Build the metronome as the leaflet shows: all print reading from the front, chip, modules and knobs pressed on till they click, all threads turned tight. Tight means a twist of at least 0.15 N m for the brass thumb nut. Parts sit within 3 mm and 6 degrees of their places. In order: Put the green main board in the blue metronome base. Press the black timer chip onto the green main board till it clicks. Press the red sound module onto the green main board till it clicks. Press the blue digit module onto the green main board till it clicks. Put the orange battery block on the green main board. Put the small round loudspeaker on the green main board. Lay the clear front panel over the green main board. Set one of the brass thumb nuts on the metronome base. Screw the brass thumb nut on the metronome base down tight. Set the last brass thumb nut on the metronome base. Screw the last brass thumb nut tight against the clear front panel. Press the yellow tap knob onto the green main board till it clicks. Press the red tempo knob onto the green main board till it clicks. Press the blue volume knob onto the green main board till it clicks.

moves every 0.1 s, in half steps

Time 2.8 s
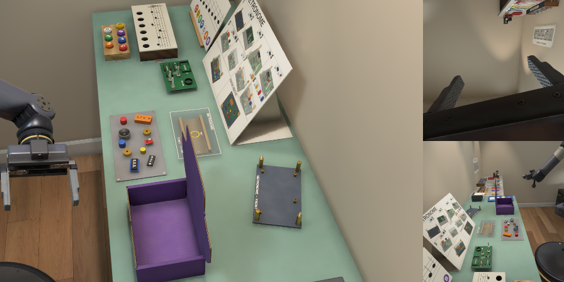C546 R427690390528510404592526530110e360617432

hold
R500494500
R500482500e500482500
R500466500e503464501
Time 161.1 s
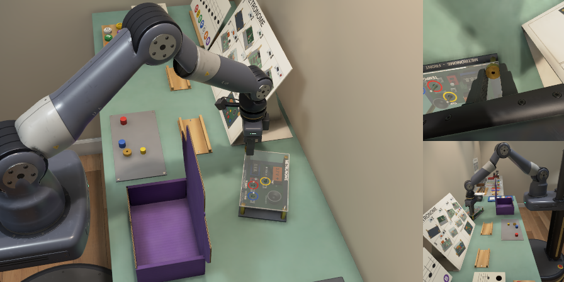C546 R533752485501600499511501599022e476637454

R497498499503606501500
R497498499503606501500
R497498499504606499500
R497498499504606499500
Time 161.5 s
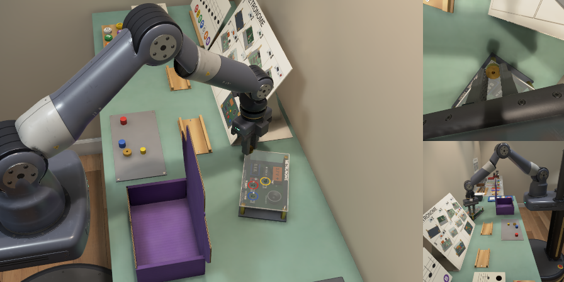C546 R532752485500600498578501563022e476638454

R498498501503608501500
R498498501503608501500
R498498501503606501500
R498498501504606499500
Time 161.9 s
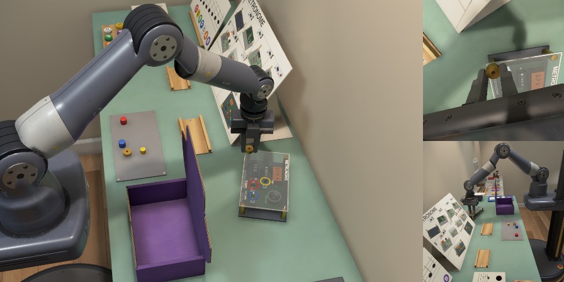C546 R532752485499600498599501489022e476638454

R498498501504604499500
R499498503503606501500
R499498503503606501500
R501498502503606501500
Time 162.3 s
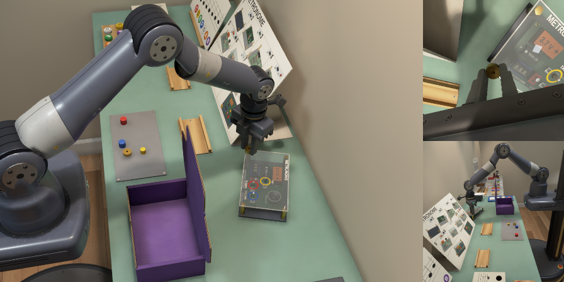C546 R532752485498600499563500422022e476638454

R501498502504606499500
R501496502503606498500
R501496502503606498500
R500496500504606499500
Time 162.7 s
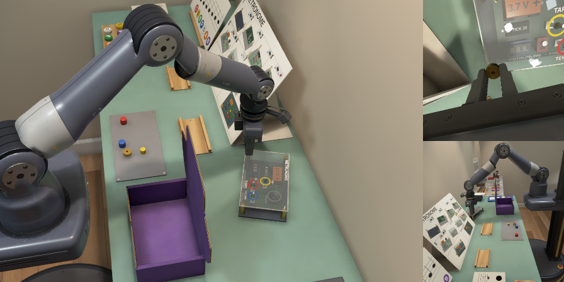C546 R532752486499600500490499401022e476638454

R500496500504606499500
R502496499503606498500
R502496499502604499500
R502496499503604498500
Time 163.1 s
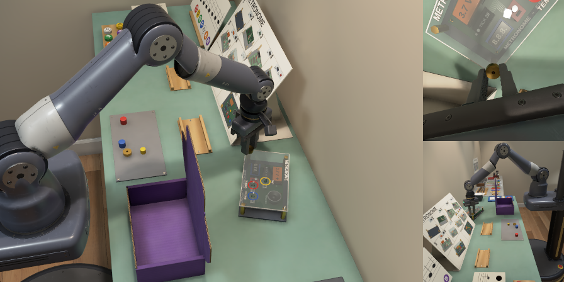C546 R532752486499600500422499438022e476638454

R502496499503604498500
R501496497503606498500
R501496497502582499500
R499496498502540499500
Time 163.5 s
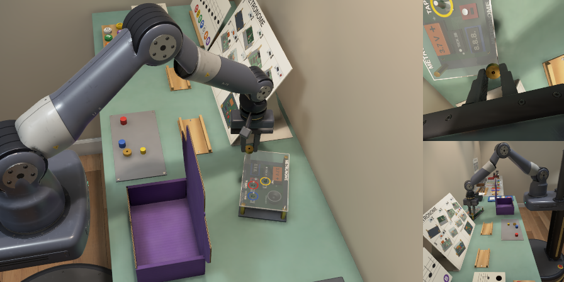C546 R532752486500600501400500505022e476637454

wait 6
R499494498
hold
hold
R499494498500500500510
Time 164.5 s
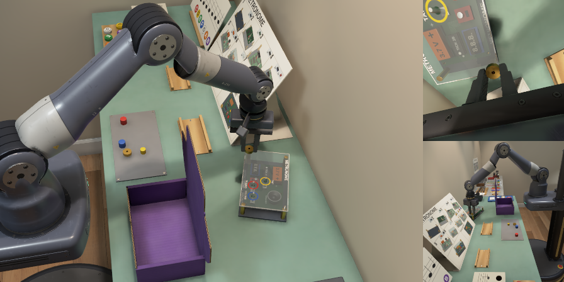C546 R532752486500600501400500509022e476637454

R499494498500500500509
hold
hold
R498500497500476500500
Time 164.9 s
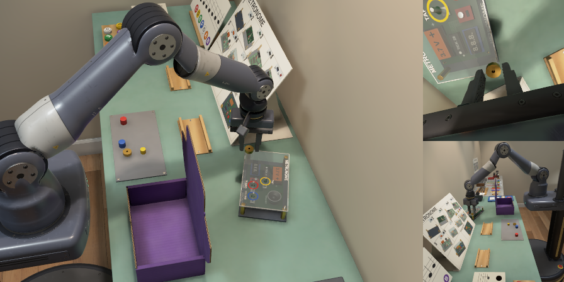C546 R532752486500600501400500509031e476637454

R498500497500436500500
R499498498499406498500
R499498498499396498500
R499498498500396500500
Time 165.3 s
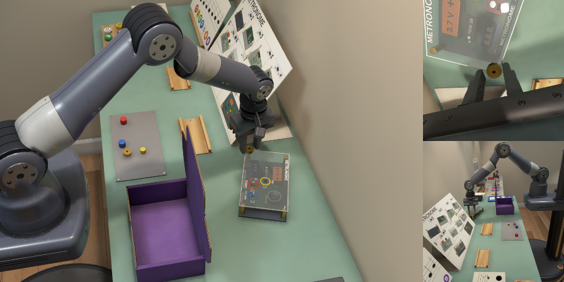C546 R532752486500600501413501450031e476637454

R498498497498396501500
R498498497497396499500
R497498499499394498500
R499498498500396500500
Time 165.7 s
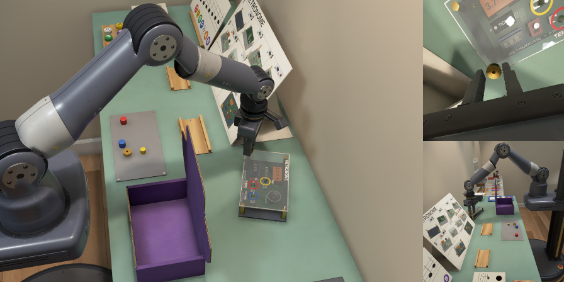C546 R532752486499600500473500404031e476637454

R499498498500396500500
R498498497499394498500
R498498497497396499500
R499498498497396499500
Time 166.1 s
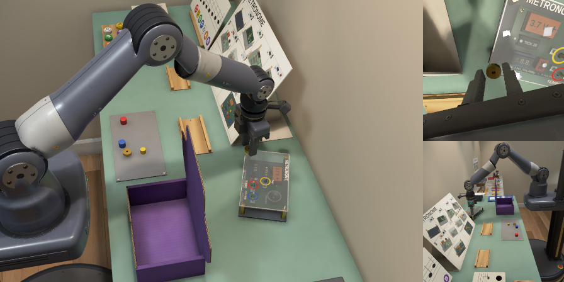C546 R532752486499600500549500413031e476638454

R499498498499396498500
R499498498500396500500
R499498498498394501500
R499498498497394499500
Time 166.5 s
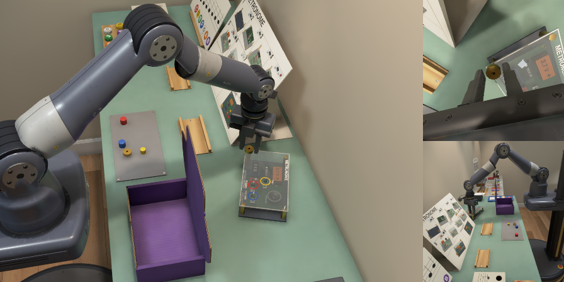C546 R532752486499600499596501473031e476638454

R498498497499394498500
R498498497499396498500
R499498498499396498500
R500498500499396498500
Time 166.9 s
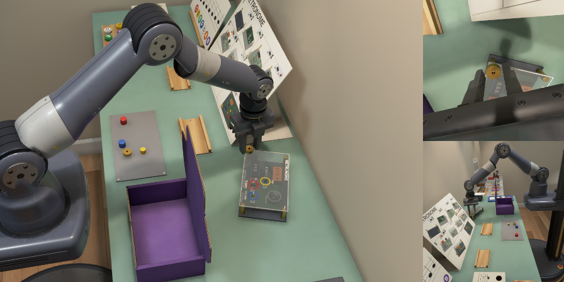C546 R532752486500600499587500548031e476637454

R499498498498394501500
R499498498498396501500
R499498498499396498500
R499498498499396498500
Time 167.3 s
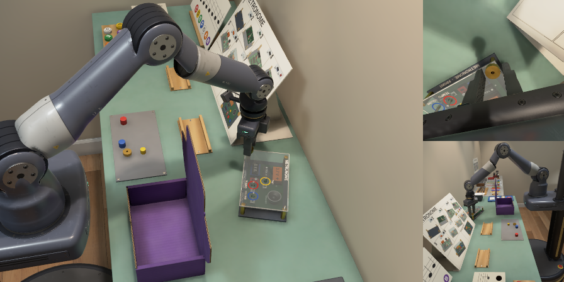C546 R533752486501600499528501596031e476637454

R499498498499394498500
R499498498500418500500
R498498497500462500500
R498498497500490500500
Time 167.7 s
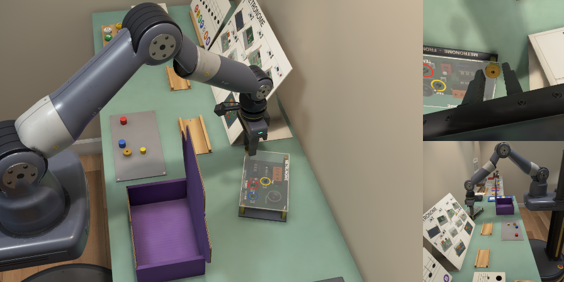C546 R533752486501600500472500596031e476637454

hold
hold
R497498499500500500491
hold
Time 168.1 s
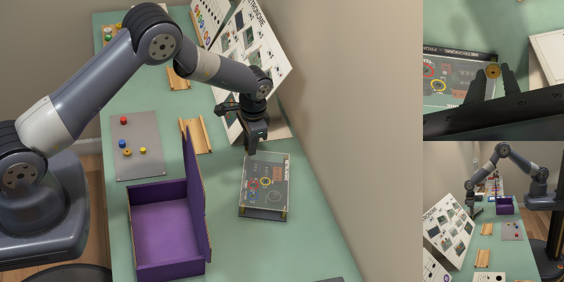C546 R532752486501600500471501596025e476637454

hold
R499498498500502500491
hold
hold
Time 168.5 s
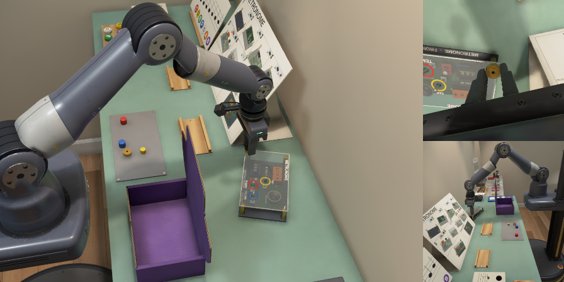C546 R532752486501600500472500596024e476637454

R499498498500522500500
R499498498502564499500
R497498499502594499500
R497498499503604501500
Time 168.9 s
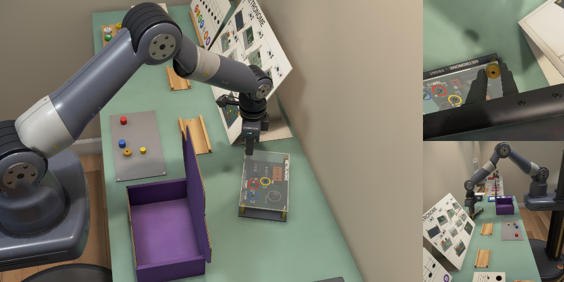C546 R532752485501600499522501598024e475637454

R497498499503604501500
R497498499503604501500
R497498499504604499500
R497498499504604499500
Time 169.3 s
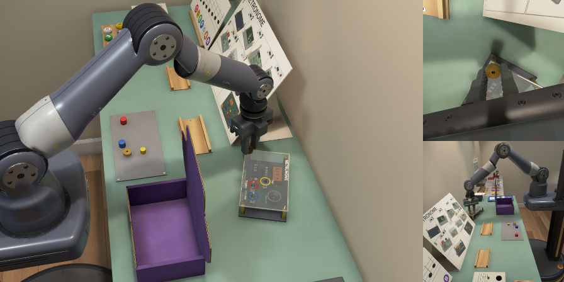C546 R532752485500600498584501554024e476637454

R498498501504604499500
R498498501503604501500
R498498501502606499500
R498498501502604499500
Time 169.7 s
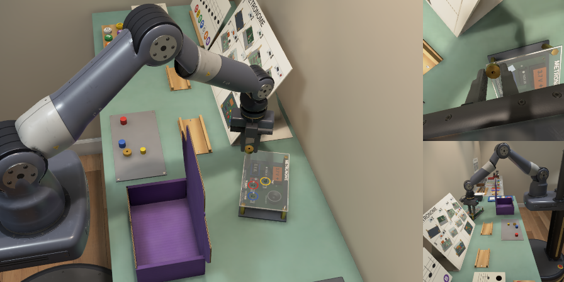C546 R532752485499600498598501479024e476638454

R498498501503606498500
R498498501503606498500
R500498500503604501500
R500498500503604501500
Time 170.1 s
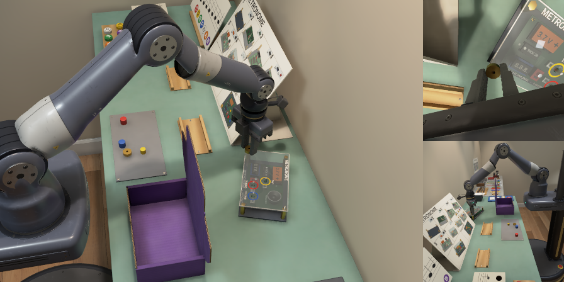C546 R532752485499600499554500416024e476638454

R500496500504604499500
R500496500504606499500
R500496500504606499500
R500496500504604499500
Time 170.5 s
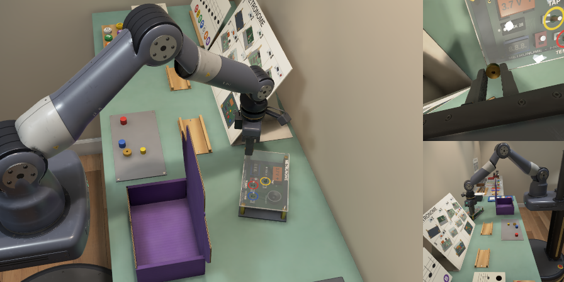C546 R532752486499600500479500402024e476638454

R500496500504604499500
R500496500503604501500
R500496500502606499500
R500496500503606498500
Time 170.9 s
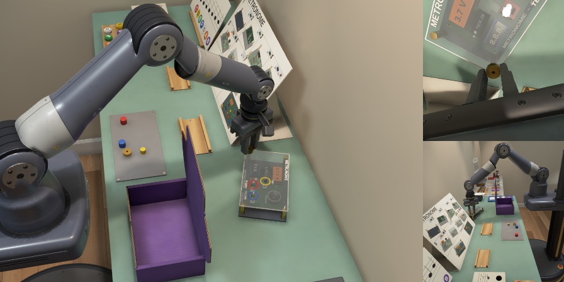C546 R532752486499600500416499446024e476638454

R500496500503604498500
R500496500503604498500
R499496498502582499500
R499496498502540499500
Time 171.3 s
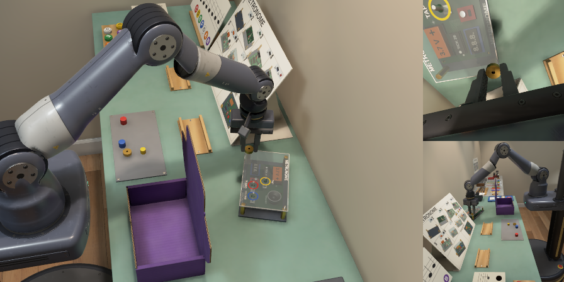C546 R532752486500600500400500508024e476637454

hold
hold
R499496498502500499510
R499496498502500499507
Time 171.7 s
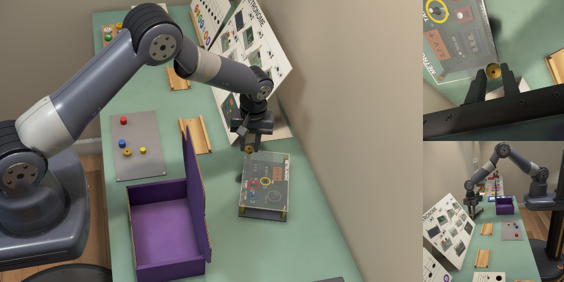C546 R532752486500600501400500509031e476637454

hold
hold
R499500498499492498500
R499500498499456498500
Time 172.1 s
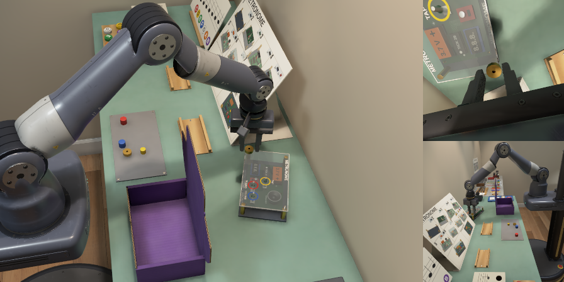C546 R532752486501600501400501503031e476637454

R496498498498418501500
R498498497498398501500
R499498498499396498500
R499498498499396498500
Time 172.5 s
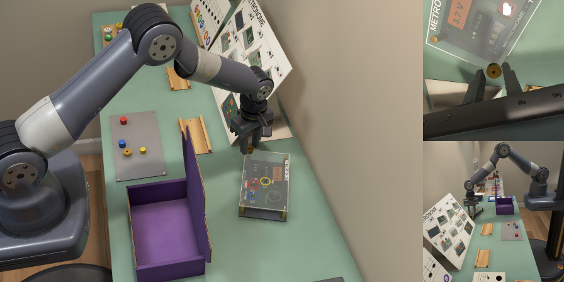C546 R532752486500600501424501435031e476637454

R499498498497396499500
R498498497498394501500
R497498499500394500500
R499498498500396500500
